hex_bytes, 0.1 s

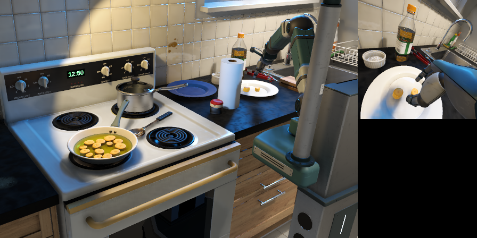R 439 622 1947, -32 94 14, 40 0 92, 27, tips 15 18 124, 15 76 126, 6 43 74. Base. Camera 725, 2 42 91, 100 -4 0

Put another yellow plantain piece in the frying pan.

800800800800800800B76800800800800800800800800800800800800
